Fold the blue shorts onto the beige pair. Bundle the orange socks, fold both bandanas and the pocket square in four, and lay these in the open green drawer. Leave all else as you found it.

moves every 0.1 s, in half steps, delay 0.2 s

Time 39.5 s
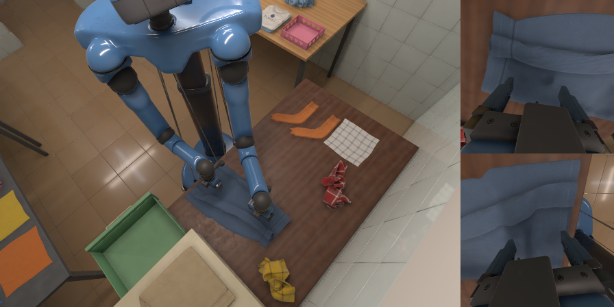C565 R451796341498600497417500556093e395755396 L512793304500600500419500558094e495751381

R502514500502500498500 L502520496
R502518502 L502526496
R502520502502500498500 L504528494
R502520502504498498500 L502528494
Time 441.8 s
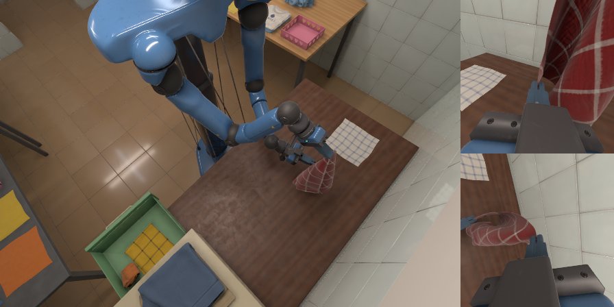C565 R572699335568563462545424454002e483723374 L580769357585522453450509414002e510741462

R489500491 L515470513526520496500
R489500491500498498500 L515466511526520496500
R489500491 L513466511526520496500
R489500489 L513466509528522496500
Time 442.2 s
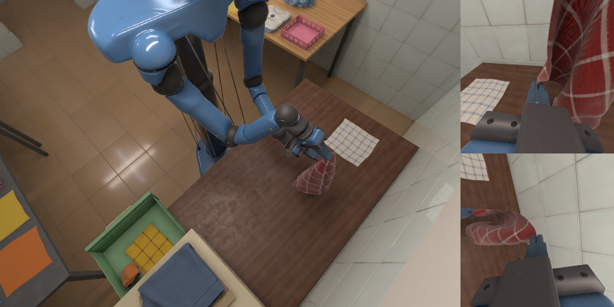C565 R571698333569563463545423454002e482723372 L584762360578530445438526426002e509741467

R489500489502498498500 L511464507528520494500
R487500487 L510462505525520490500
R485500485502496498500 L510460503525520486500
R485500483504496496500 L510456503525518484500
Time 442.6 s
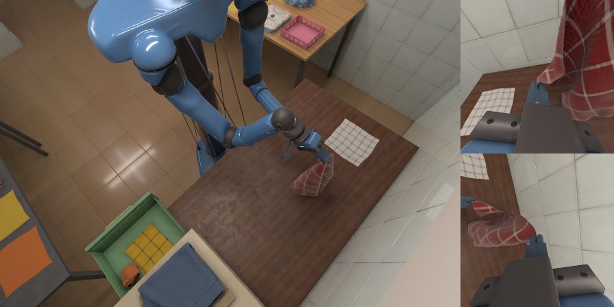C565 R568699331570562464545423454002e480724371 L587755362570539440429542443002e508741467

R481500481504496496500 L510452501523516484500
R479500479502494496500 L512452499523516484500
R476500478502494496500 L514450499525518482500
R474500476502496498500 L514448497525518482500
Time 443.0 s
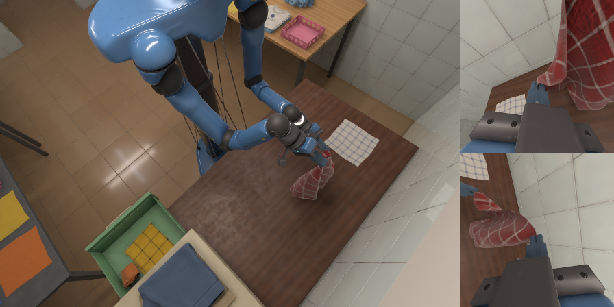C565 R564699327573561468544423454002e476726368 L589745362567542438428558462002e510741464

R474500476502496498500 L512448495523518482500
R474500476504496496500 L512448495523516484500
R476500476504496496500 L512448495523516484500
R476500476502494496500 L508450493523518484500
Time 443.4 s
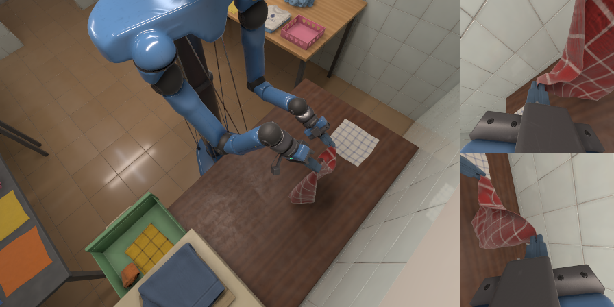C565 R559699321575559471544422455002e472727364 L592734362564544437433572483002e514740458

R476500478502494496500 L506450494521518486500
R476500478502496498500 L503446492519518489500
R476500476502496498500 L503446490520520493500
R474500476502496496500 L503446490520522495500
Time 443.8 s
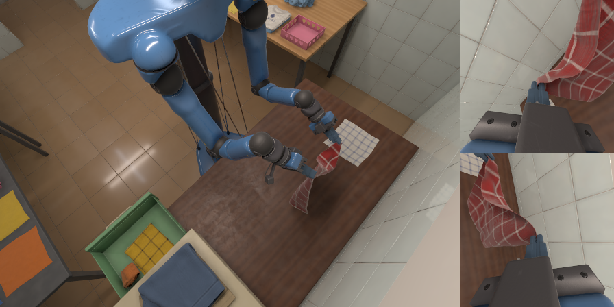C565 R554699316578558476544422455002e468728361 L594722360560548436441580504002e520739450

R474500476502496496500 L501446490518522495500
R476500478502494496500 L499446490518522493500
R476500478502494496500 L497446488520522493500
R476500478502496496500 L497448488520520495500
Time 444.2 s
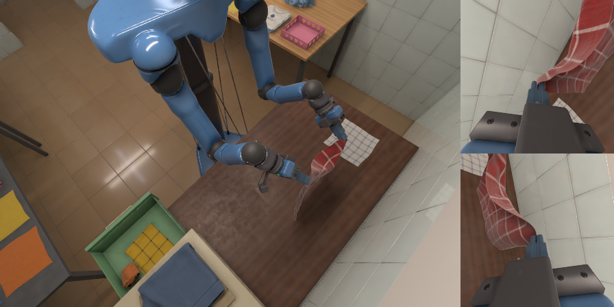C565 R548699311580556479543421456002e464728358 L594711358552554435447581525002e530734440

R481500481502496498500 L497458488516516495500
R487502487 L497470492510512497500
R491500493 L498484496504508498500
R498498500500500498500 L500494500
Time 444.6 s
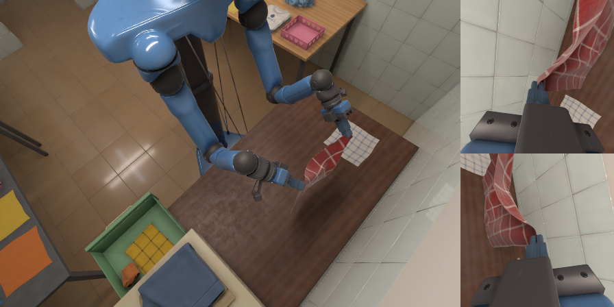C565 R544699306582554483543421456002e462728356 L593701355546561435455579542002e537728431

R500498502 L500498502500500500500
hold
L500500500
hold
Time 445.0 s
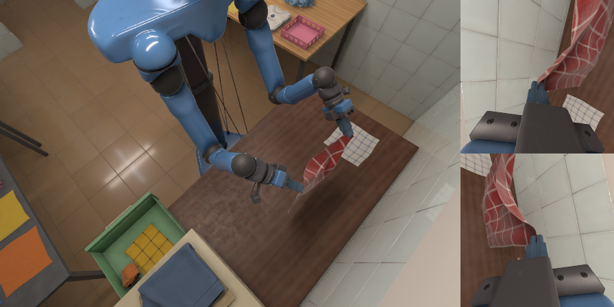C565 R543699306583554483543421456002e461728356 L593699355545561435457579544002e538728430

hold
hold
hold
hold
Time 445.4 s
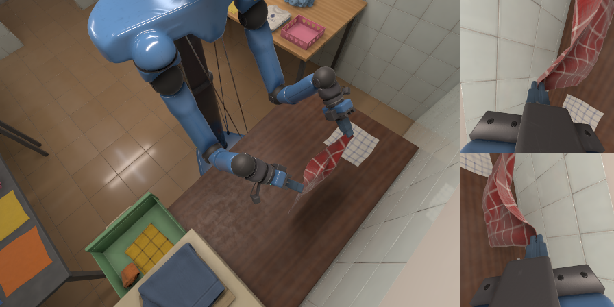C565 R543700306583554483543421456002e461728356 L593699355545561435457579544002e538728430

hold
hold
hold
hold
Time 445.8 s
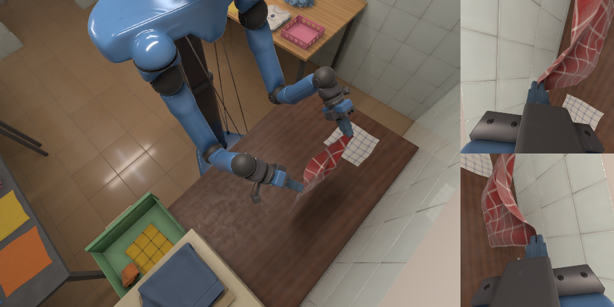C565 R543699306583554483543421456002e461728356 L593699355545561435457579544002e538728430

hold
hold
hold
hold
hold
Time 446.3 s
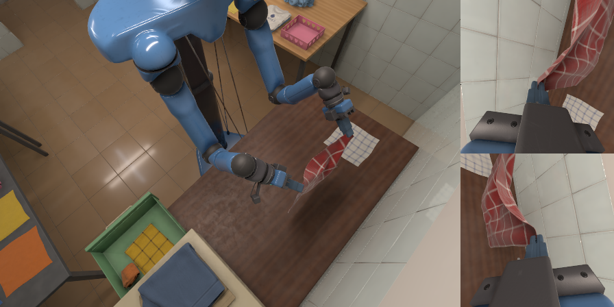C565 R543699306583554483543421456002e461728356 L593699355545561435457579544002e538728430

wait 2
B499499503
B497496509
B495493517
B493490525
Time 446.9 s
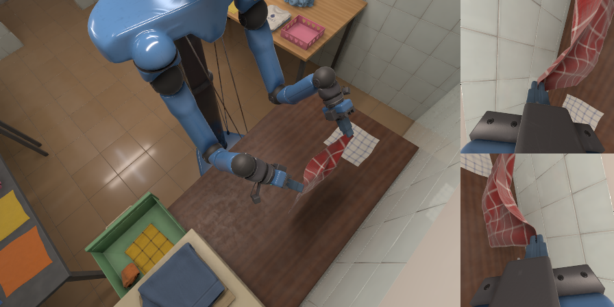C565 R544700306583554483543421457002e461728356 L594699356545561435456579543002e537728431

B491488533
B489485540
B487482547
B486480553
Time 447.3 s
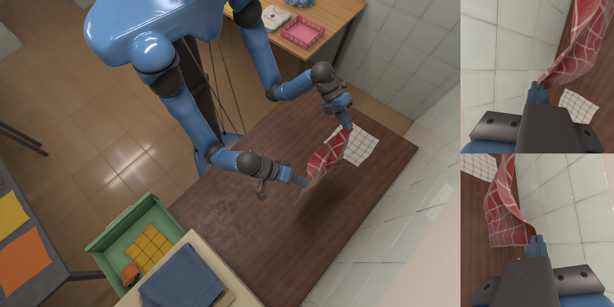C565 R549700313584554491546421460002e463728356 L595699367551561439453579540002e531728438

B484478559
B483475564
B482473569
B481472573
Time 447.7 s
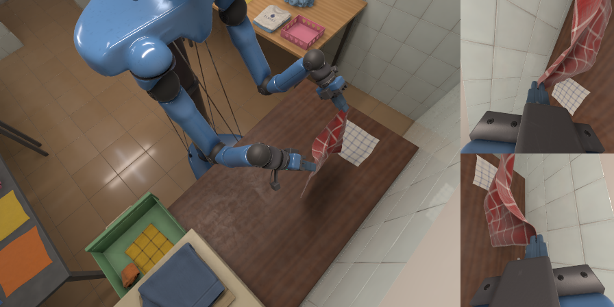C565 R559700329584554505552421469002e467728356 L595699389560561448447579531002e519728449

B480471576
B480469579
B480468581
B479469582
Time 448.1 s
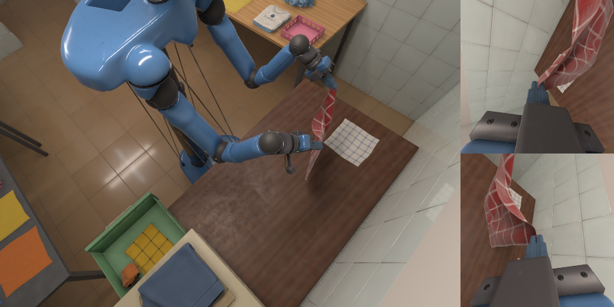C565 R567699352581554523558421481002e472728358 L588699419570561463441579518002e501728460

B479469582
B479469582
B479468581
B479469579
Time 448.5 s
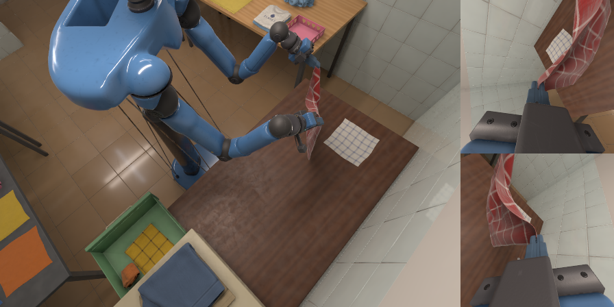C565 R570699378573554543561421496002e477728360 L574699448577561482438579503002e480728467

B480471576
B481473573
B482474568
B484475563
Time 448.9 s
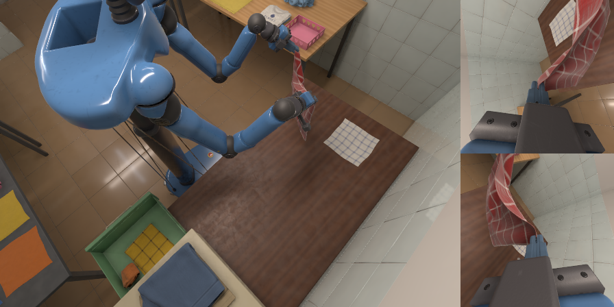C565 R567699404560554559560421511002e480728364 L554699473579561501440579488002e458728468

B485478558
B486480552
B487483546
B489485539
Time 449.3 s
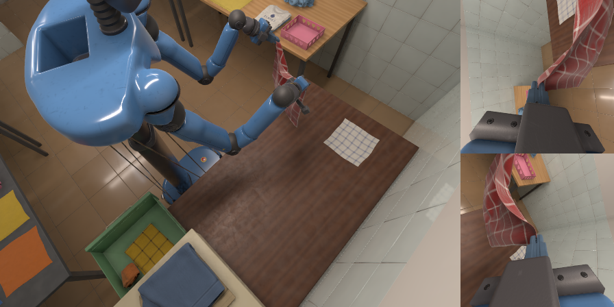C565 R560699423548554569557421522002e482728367 L534699488578561516443579477002e442728466

B491488532
B494491525
B496494517
B498497509
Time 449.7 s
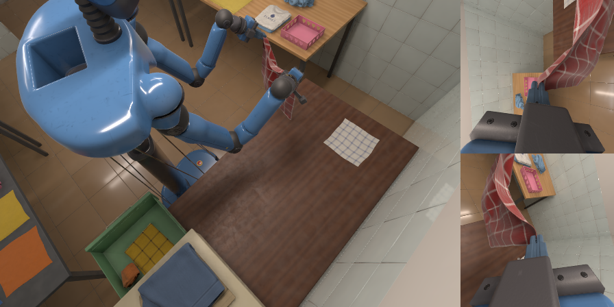C565 R554699433540554574554421528002e483728369 L521699495575561524446579471002e433728463

hold
hold
hold
hold
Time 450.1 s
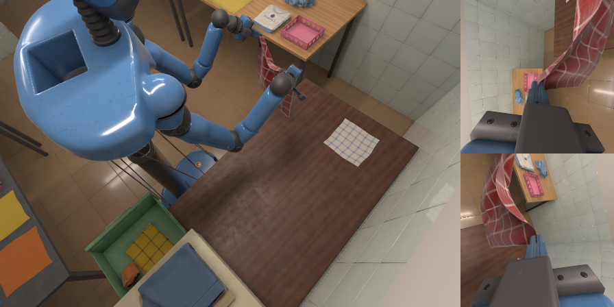C565 R553699436538554575553421530002e483728369 L519699497575561526446579470002e432728463

hold
hold
hold
hold
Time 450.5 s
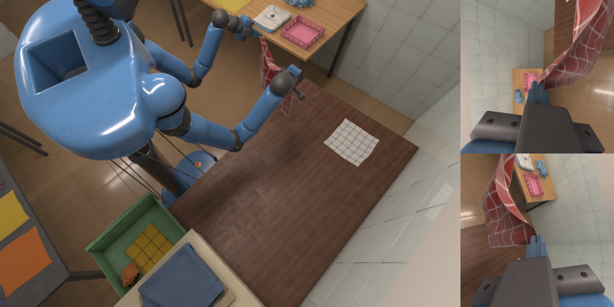C565 R553699436538554575553421530002e483728369 L519699497575561526446579470002e432728463

R508504495 L504504494
R519508489498500498500 L509508485498498498500
R531510482496498498500 L514512477496498498500
R539514477494498498500 L520514469496498498500
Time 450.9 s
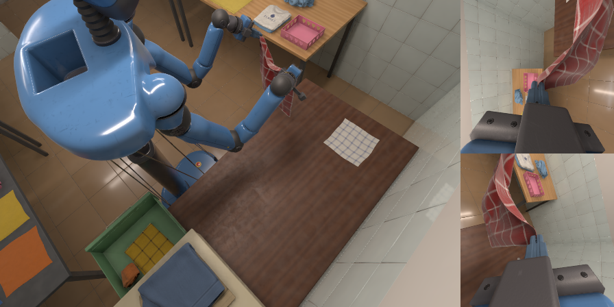C565 R554700435538554575553421530002e484728369 L519700496575561526446579469002e431728462

R541518477494498498500 L522516466496498498500
R541518477494498496500 L522516466496498496500
R541516477494500496500 L520516469494498496500
R541516477494500496500 L518518469494498498500
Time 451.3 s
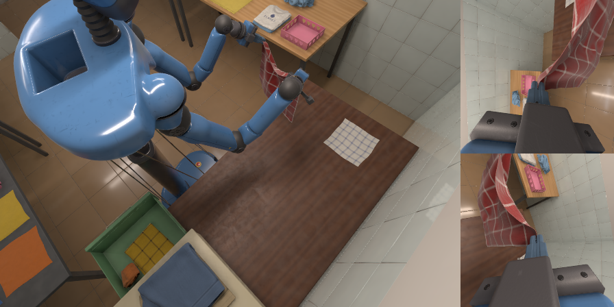C565 R563704430538556574552421534002e488726367 L524703489575561526448578466002e431729458

R541516477494498496500 L520516469496498498500
R541516477 L520516469496498496500
R541516477496498498500 L522516468496498496500
R542516475494498496500 L522518468494498498500
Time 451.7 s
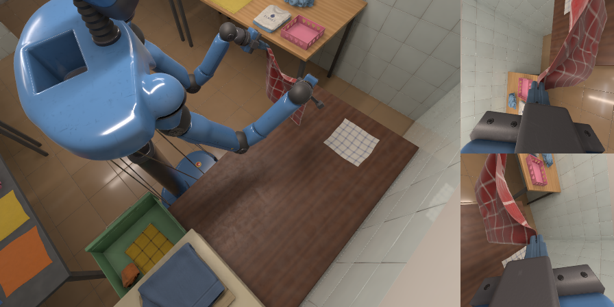C565 R572707425538559571549422538002e491724365 L528707483576560525450578462002e430730454

R542516475494500496500 L520518469494496498500
R541518477494500498500 L520516469
R539516477494498498500 L518516469496498498500
R539514477494498496500 L518516469494498496500
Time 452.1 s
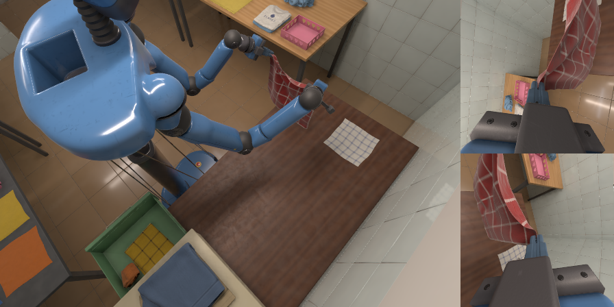C565 R581711420539561570548422541002e496722363 L533711476576560524452577458002e430730451

R533512482 L516514475
R523510488496500498500 L511508481498498498500
R512506493 L505504492
hold
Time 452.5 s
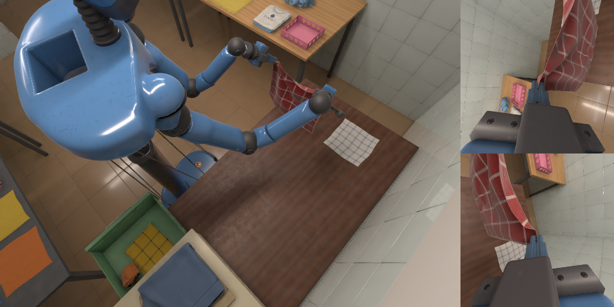C565 R589714416539563568546423545002e499719362 L537714470577560523454577456002e430731449

L498498500
hold
hold
hold
